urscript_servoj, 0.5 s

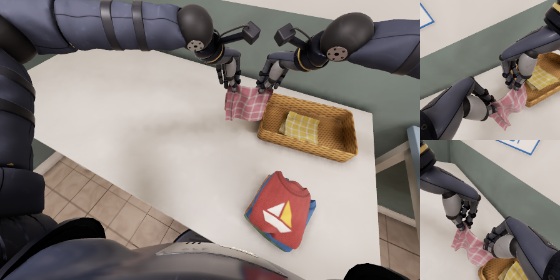R joints 110 45 -105 111 -100 50 -117, 545 -86 228, -7 27 -96, 97 26 0, 0, tips 17 42 125, 22 56 127, 5 50 127, -13 47 122, -28 49 109. L joints 106 31 -100 106 74 -55 74, 545 -6 228, -7 -27 -96, -97 26 -1, 0, tips 16 -37 125, 22 -51 126, 4 -51 126, -12 -43 120, -27 -49 109. Torso joints 654. Base. Head 8 56. Camera 121 9 554, 55 8 -83, 14 -99 0
servoj([1.9243, 0.7897, -1.8326, 1.9322, -1.7423, 0.8790, -2.0488]) # right
rq_move(255) # right
set_thumb([0.017, 0.042, 0.125]) # right
set_index([0.022, 0.056, 0.127]) # right
set_middle([0.005, 0.050, 0.127]) # right
set_ring([-0.013, 0.047, 0.122]) # right
set_little([-0.028, 0.049, 0.109]) # right
servoj([1.8534, 0.5431, -1.7418, 1.8510, 1.2895, -0.9615, 1.2939]) # left
rq_move(255) # left
set_thumb([0.016, -0.037, 0.125]) # left
set_index([0.022, -0.051, 0.126]) # left
set_middle([0.004, -0.051, 0.126]) # left
set_ring([-0.012, -0.043, 0.120]) # left
set_little([-0.027, -0.049, 0.109]) # left
set_torso([0.654])
set_base([0.000, 0.000, 0.0000])
set_head([0.1410, 0.9763])

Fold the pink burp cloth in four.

servoj([1.9240, 0.7875, -1.8336, 1.9295, -1.7426, 0.8817, -2.0505]) # right
set_thumb([0.020, 0.077, 0.107]) # right
set_index([0.019, 0.032, 0.117]) # right
set_middle([0.005, 0.037, 0.120]) # right
servoj([1.8531, 0.5481, -1.7422, 1.8513, 1.2910, -0.9609, 1.2880]) # left
rq_move(254) # left
set_thumb([0.020, -0.074, 0.107]) # left
set_index([0.019, -0.030, 0.116]) # left
set_middle([0.005, -0.041, 0.121]) # left
set_ring([-0.012, -0.043, 0.119]) # left
set_little([-0.027, -0.048, 0.109]) # left
set_base([0.000, 0.000, -0.1901])
